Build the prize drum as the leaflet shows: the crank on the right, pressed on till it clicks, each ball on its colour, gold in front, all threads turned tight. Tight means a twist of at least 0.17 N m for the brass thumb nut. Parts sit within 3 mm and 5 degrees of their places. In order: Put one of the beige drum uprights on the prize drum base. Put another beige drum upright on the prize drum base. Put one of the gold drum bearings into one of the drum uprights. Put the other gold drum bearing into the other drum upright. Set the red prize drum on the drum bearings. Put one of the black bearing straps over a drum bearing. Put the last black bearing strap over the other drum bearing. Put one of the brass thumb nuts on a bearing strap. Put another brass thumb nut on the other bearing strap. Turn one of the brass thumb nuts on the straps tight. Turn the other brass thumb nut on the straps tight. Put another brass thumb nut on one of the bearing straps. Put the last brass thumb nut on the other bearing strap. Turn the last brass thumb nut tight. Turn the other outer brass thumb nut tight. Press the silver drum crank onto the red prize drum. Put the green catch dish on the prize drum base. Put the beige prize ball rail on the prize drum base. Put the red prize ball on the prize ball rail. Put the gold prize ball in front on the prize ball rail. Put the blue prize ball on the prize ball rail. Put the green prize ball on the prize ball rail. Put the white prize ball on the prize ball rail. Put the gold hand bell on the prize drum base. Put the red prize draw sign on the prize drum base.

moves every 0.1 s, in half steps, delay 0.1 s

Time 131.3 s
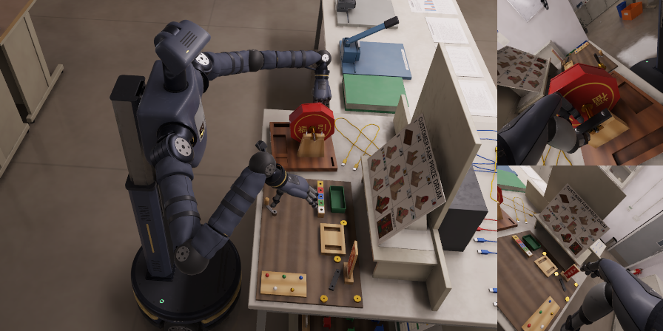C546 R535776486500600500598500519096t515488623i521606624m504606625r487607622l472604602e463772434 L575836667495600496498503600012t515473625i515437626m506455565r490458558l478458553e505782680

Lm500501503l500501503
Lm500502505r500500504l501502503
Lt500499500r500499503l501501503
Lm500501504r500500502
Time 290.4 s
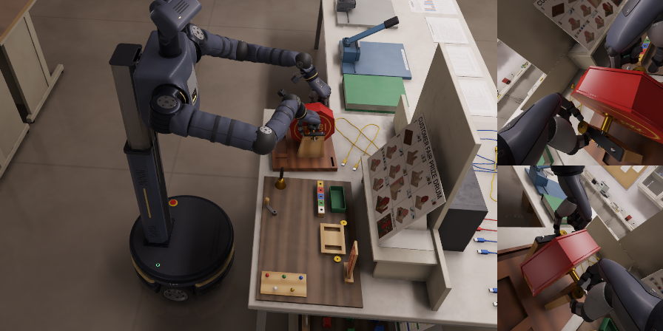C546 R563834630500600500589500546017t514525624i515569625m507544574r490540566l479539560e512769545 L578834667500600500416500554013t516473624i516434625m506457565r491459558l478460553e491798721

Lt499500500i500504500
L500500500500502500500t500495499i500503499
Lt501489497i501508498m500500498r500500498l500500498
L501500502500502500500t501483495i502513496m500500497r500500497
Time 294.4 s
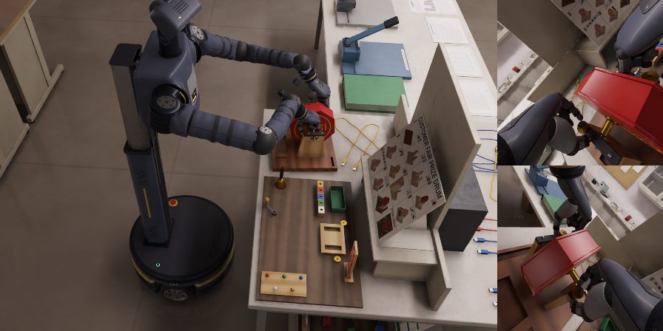C546 R563834630500600500589500546017t514525624i515569625m507544574r490540566l479539560e512769545 L578834667500600500409500542016t516475624i515431626m507457573r490459563l478461558e491798721

Lr500500502
Lt500495500i500506500r500501502
L498500501
Lt499495500i500507500
L498500501500502500500t500498500i500502499
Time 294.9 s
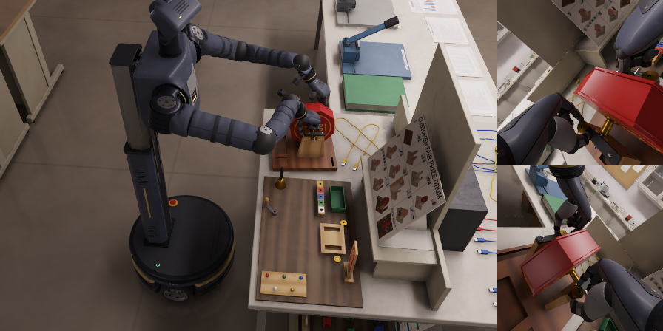C546 R563834630500600500589500546017t514525624i515569625m507544574r490540566l479539560e512769545 L578834667500600500409500542011t516472625i515435626m507457574r490460566l479461560e490798721

Lt500495499i501508498m500500499l500500499
Lt501489497i502514496m500500497r500500497l500500497
L500498500500514500500t501485495i503518494
L500498500500540500500m500500497r500500497
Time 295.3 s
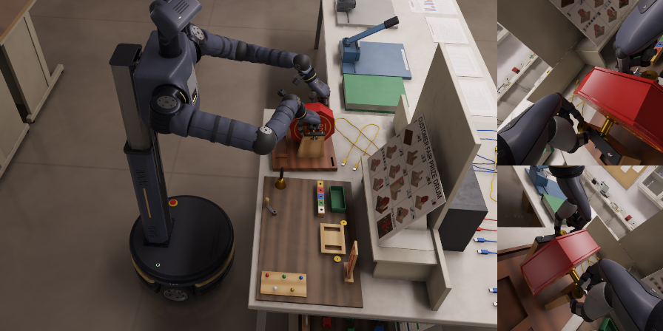C546 R563834630500600500589500546017t514525624i515569625m507544574r490540566l479539560e512769545 L578834667500600500410500544008t516470624i515436626m507457572r490460564l479461558e490798721

L500498500500556500500t500485495i503519494m500500497r500500497l501499497
L499498498498562501500i503518494m500500497
L499498498498564501500t496485495m500500497r500500497
L503498501499564498500t497484495m500500497r500499497l500500498
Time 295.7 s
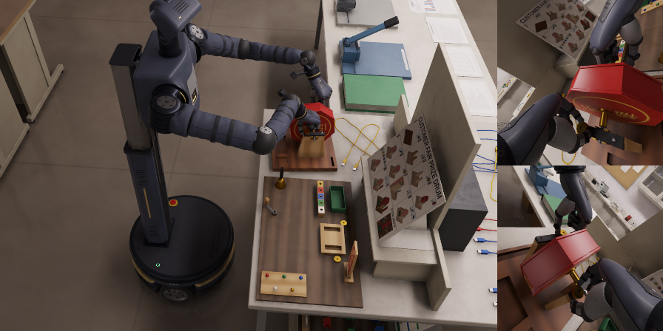C546 R563834630500600500589500546017t514525624i515569625m507544574r490540566l479539560e512769545 L578834667499600500436500577007t518470624i515439625m507457569r490460561l479460555e493795721

L503498501499550498500
L502498499500524500500t495485496m500500497r500499497l500500498
L503498501
Lt500493498i501505498m500500497r500499498l500499498
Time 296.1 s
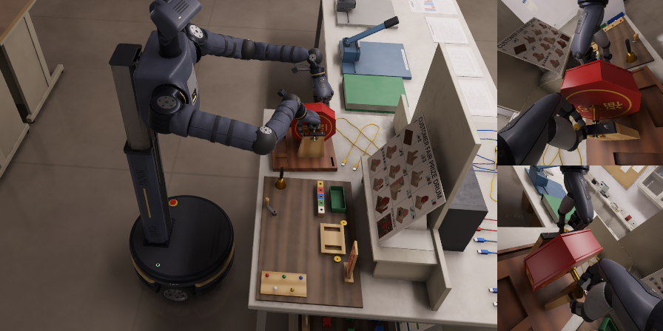C546 R563834630500600500589500546017t514525624i515569625m507544574r490540566l479539560e512769545 L578834667500600500461500592000t516461622i517449622m507457565r490459558l478460553e498793717

Li501506498m500499498
Lt500494498i500505499
Lt499500500i499498501m500500502r500501502l500500501
L503500501500494500500t499509501i499488502m499501505r500501506l501501504
L503500501500470500500t499514502i498482502m499501507l500501505
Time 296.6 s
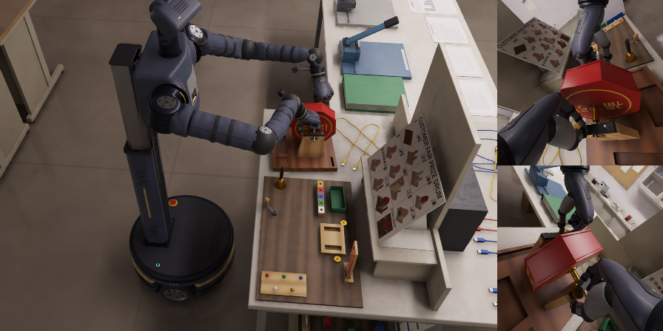C546 R563834630500600500589500546017t514525624i515569625m507544574r490540566l479539560e512769545 L578834667500600500460500592000t516461622i517449623m507456564r490459557l478459551e498793717

L501502502500448500500t499514502i498482502l500501504
L501502502500440500500t499511502i498485502r500500502
L500500500500448500500t500504501m500500502r500500502l500500502
L499500498500472500500i500500501m500500502r500500502
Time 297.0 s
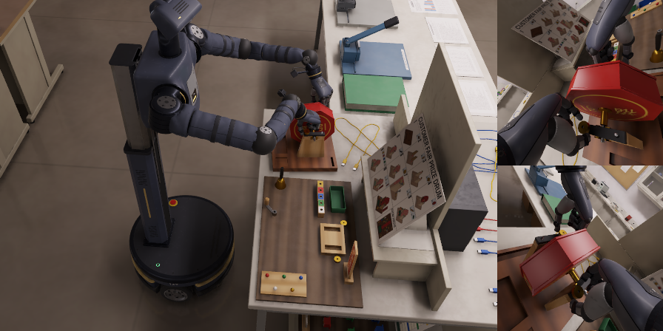C546 R563834630500600500589500546017t514525624i515569625m507544574r490540566l479539560e512769545 L579834667500600500430500571018t515476625i515428625m506457570r490460563l478460557e493795721

Lt500499500i500503500m500500502r500500502l501500502
Li500504500m500500502r500500502
Lm500500502
Lt500494500i500507500m500499502l500501501
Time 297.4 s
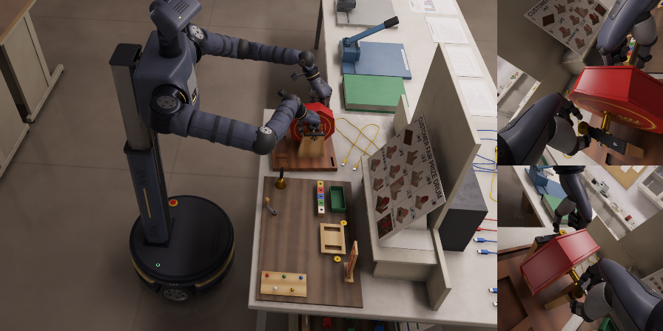C546 R563834630500600500589500546017t514525624i515569625m507544574r490540566l479539560e512769545 L579834667500600500424500565017t515476625i515430626m506457573r490460565l479460559e492796721

L497498499
L496498500t500497500i500507500
Lt500500499i501507499
L500500500t501494498i501506498
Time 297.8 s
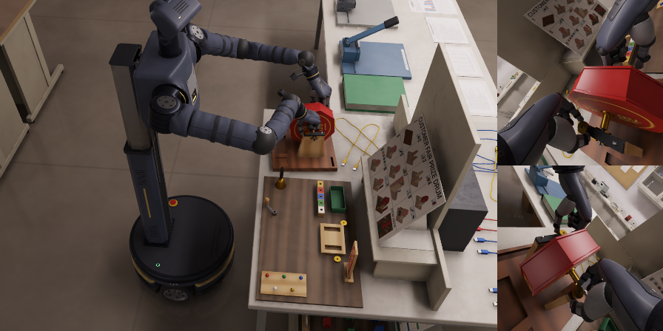C546 R563834630500600500589500546017t514525624i515569625m507544574r490540566l479539560e512769545 L578834667500600500424500566012t515473625i515435626m506456574r490460566l478461560e492795721

L500500500502502499500t501487497i502511497m500500497r500500498l501499498
L500500500502510499500t502481495i502515495r500500497
L500498500500532500500i502516495m500500497l501500497
L502500499500552500500m500500497r500500497l500500497
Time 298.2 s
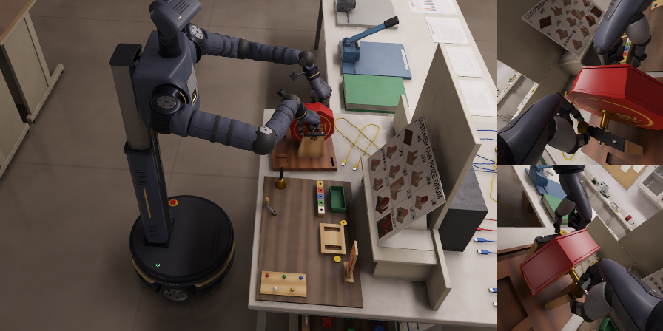C546 R563834630500600500589500546017t514525624i515569625m507544574r490540566l479539560e512769545 L578834667500600501429500570009t515471624i515437626m506456572r490460564l479460558e492795721

L502500499500560500500m500500497r500500497
L500498500500562500500t498487497i502513496m500500497r500500497l500500498
L499498498500564500500t496492498i501508498m500500497r500500497l501499498
L499498498500556500500t495493498m500500497l501499498
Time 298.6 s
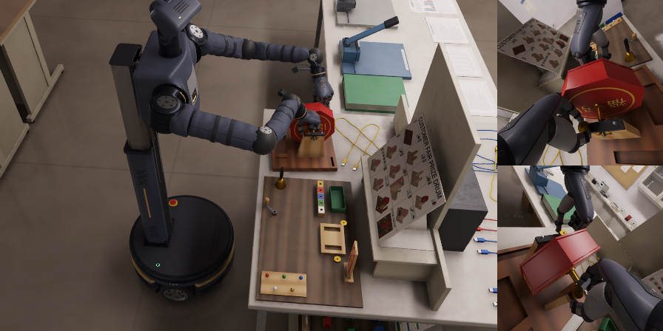C546 R563834630500600500589500546017t514525624i515569625m507544574r490540566l479539560e512769545 L578834667500600500467500594009t519470624i515437626m506456569r490460560l479461555e498793717

L499500498500532500500t495491497i502510497m500500497r500499498l500499498
L500500500t495489497i502512496m500500497r499499498l500499498
L501500502500502500500t495487496i502513495m500500497
Lt498486496i502514495m500499498r500499498l500499499
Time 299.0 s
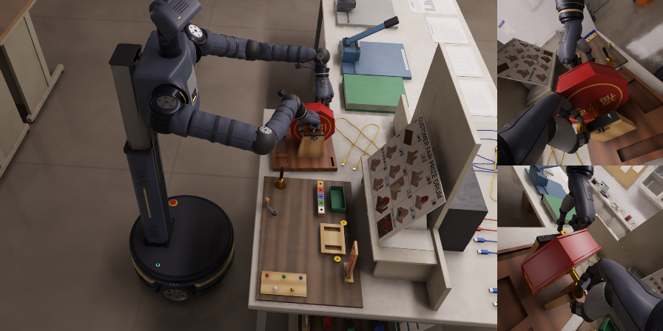C546 R563834630500600500589500546017t514525624i515569625m507544574r490540566l479539560e512769545 L578834667500600500487500599008t516470624i516439625m506456565r490459558l479459552e503791712

Lt499485495i502515495
Lt499487496i502513496r500499499
Lt500495499i501505499
L502500499500498500500t500501500i500499500m500501500r500501501
L502500499500474500500t500502500i500498500r500501501
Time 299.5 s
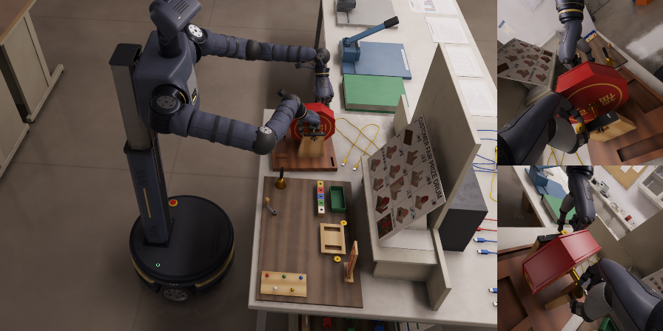C546 R563834630500600500589500546017t514525624i515569625m507544574r490540566l479539560e512769545 L578834667500600500488500599008t516470624i515438625m507455563r490458556l478458551e503791712

L501500502502442499500t499503500i499497500
L499500503500426500500t500503500i500497500
L500500500499424498500t499502500
L500500500500424500500i500498500m500500501l500501501
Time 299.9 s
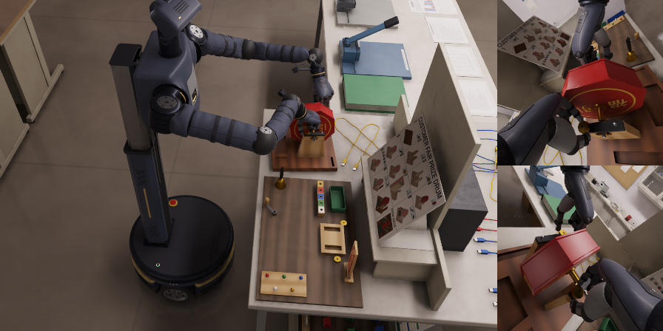C546 R563834630500600500589500546017t514525624i515569625m507544574r490540566l479539560e512769545 L578834667500600500453499588013t516473624i515435625m507456563r490459557l478458551e497794718

L499500498500426500500i500498500m500501505r500501504l501502503
L499500498499450498500m500500506l500501502
L499500498i500499500m500502505r500502504l500501505
Lm500502504r500499504l500501504
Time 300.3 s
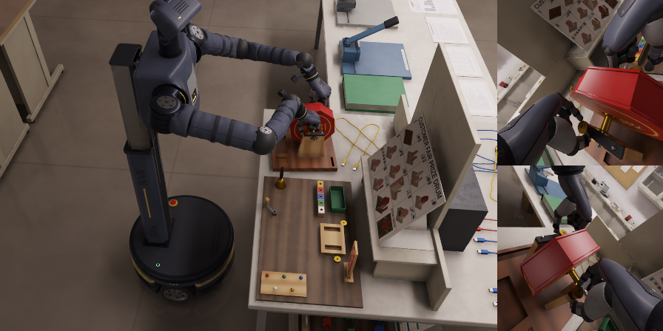C546 R563834630500600500589500546017t514525624i515569625m507544574r490540566l479539560e512769545 L578834667501600500417500555015t515475624i515432625m507457567r490460560l479460554e491796722

Li500499500m500501503r500499504l500501504
Lt500497500i500502500m500499504r500499504l501500503
Lt500495500i500505500
L498500501499500503500t500495500
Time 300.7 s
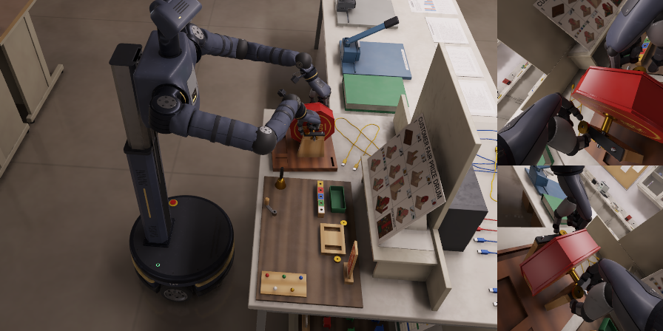C546 R563834630500600500589500546017t514525624i515569625m507544574r490540566l479539560e512769545 L579834667501600500416500554015t515474624i515432625m507458572r490460565l479461559e491796722

Lt500501500i500505500
Lt500498499i500503499
L500500500500502500500t501492498i501509498m500499499r500500498l500500499
L500500500500504500500t501485496i502514495m500500497r500500497l500500497
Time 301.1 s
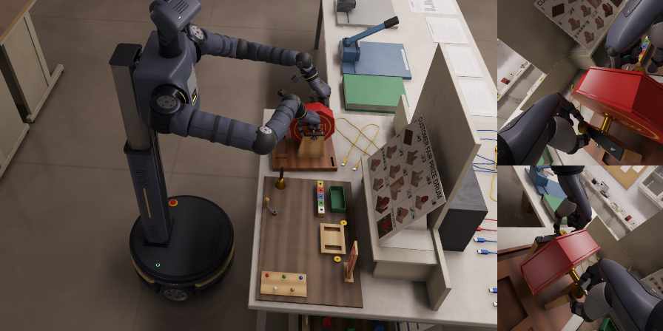C546 R563834630500600500589500546017t514525624i515569625m507544574r490540566l479539560e512769545 L578834667500600500416500554012t515473624i515435626m507457574r490460566l479461560e491796722

L500498500500522500500t501484496i502516495
L499498498500546500500m500500497r500500497l501500497
L499498498500558500500m500500497r500500497l501500498
L500500500499562498500t499486496i502513496m500500497l500500498
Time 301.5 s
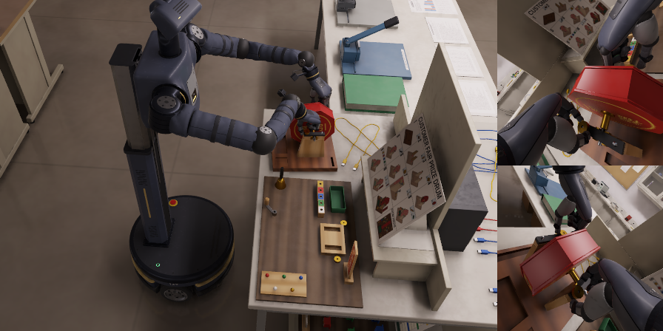C546 R563834630500600500589500546017t514525624i515569625m507544574r490540566l479539560e512769545 L578834667499600500427500569009t517471624i515437625m507457571r490460563l479460557e493795721

L502500499499564498500t498484495i502515495m500500497r500500497l500500498
L502498499500562500500t497485495m500500497l500500498
L499498498500542500500m500500497r499500497l500499498
L499498498500518500500m500500497r499499498l500499498
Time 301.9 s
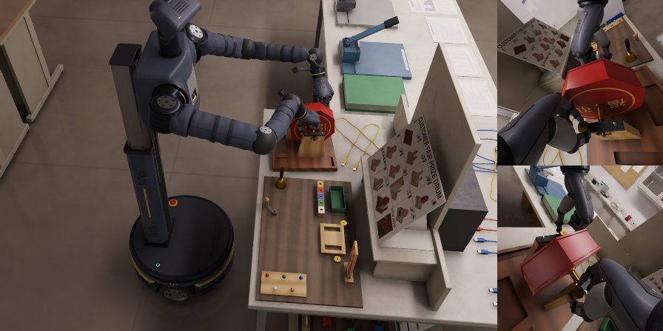C546 R563834630500600500589500546017t514525624i515569625m507544574r490540566l479539560e512769545 L578834667500600500466500594008t518470624i515437625m507456567r491460559l479460554e499792716

hold
Lt495486496i503515495m500499498r500499499l500499498
Lt495488496i502513496r500499499l500499499
Lt498495499i501505499m499500500
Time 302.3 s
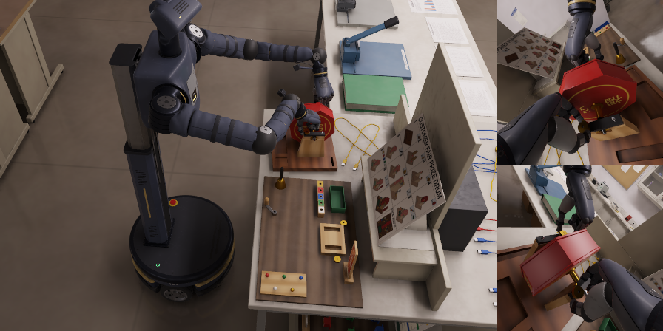C546 R563834630500600500589500546017t514525624i515569625m507544574r490540566l479539560e512769545 L578834667500600500473500596009t519470624i515437625m507456563r490459557l478459551e501792714

Lt500501500i500499500m500501501r500501501l500501501
Lt500502500i500498500r500501501l500501501
Lt500503500i500497500
Lt500503500i500497500
Li500497500
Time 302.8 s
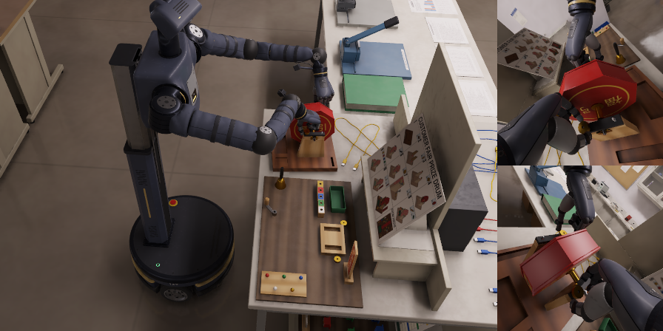C546 R563834630500600500589500546017t514525624i515569625m507544574r490540566l479539560e512769545 L578834667500600500474500596013t519473624i515434625m507457564r490460558l478459552e501792714

Lt499501500m500500503r500500502l501500502
Lt498501500i500498500m500500506l501501504
Lt497501500m499500506r500499504l500501503
Lm499500506r500500504
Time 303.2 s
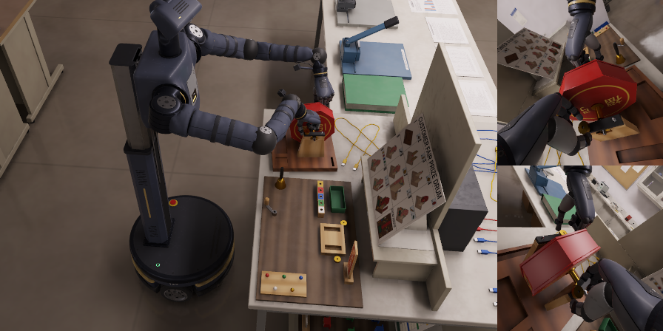C546 R563834630500600500589500546017t514525624i515569625m507544574r490540566l479539560e512769545 L578834667500600500474500596016t518475624i515431625m507457568r490460560l479460555e501792714

Lt498501500m499500504r500500504l500500502
Lm500500502r500500502
Lt499500500m500499502r500500503l501500504
Li500501500l501500502
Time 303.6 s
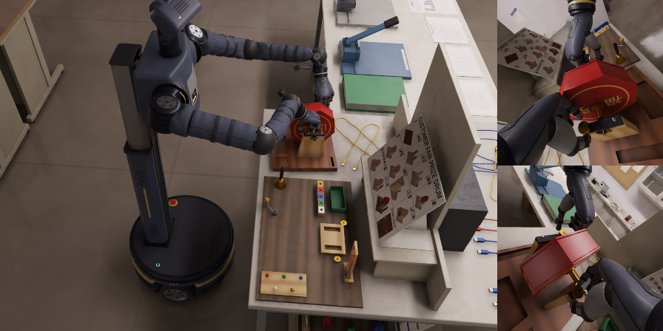C546 R563834630500600500589500546017t514525624i515569625m507544574r490540566l479539560e512769545 L578834667500600500474500596017t515476624i515430625m506457573r490459564l478460557e501792714

L498500501500498500500
L498500501500474500500l500500501
L500500500500442500500
L501500502500426500500
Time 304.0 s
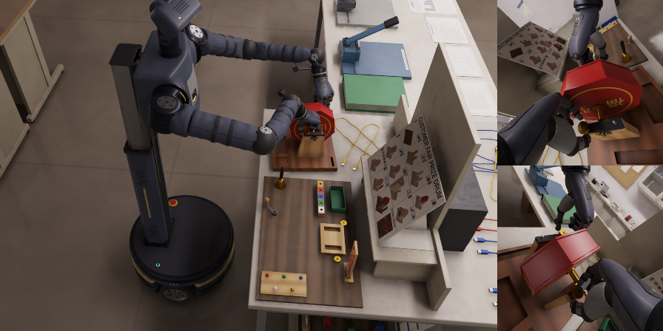C546 R563834630500600500589500546017t514525624i515569625m507544574r490540566l479539560e512769545 L578834667500600500460500592017t515475624i515431625m506456574r490459566l479461559e499792716

L500500500500424500500
L499498498500448500500
hold
hold
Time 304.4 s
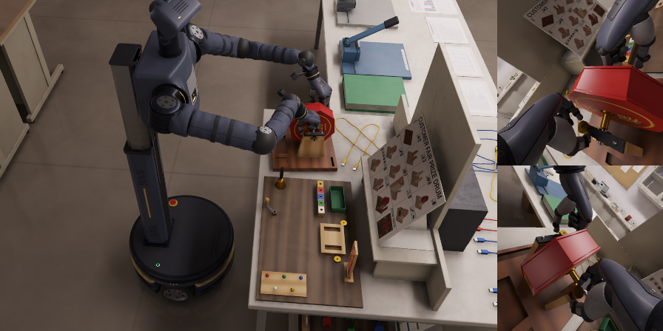C546 R563834630500600500589500546017t514525624i515569625m507544574r490540566l479539560e512769545 L578834667500600500424500565017t515475624i515431625m506456574r490459566l478461560e492795722

hold
hold
Lt500495500i500505500
L500500500
Lt500495500i500505500
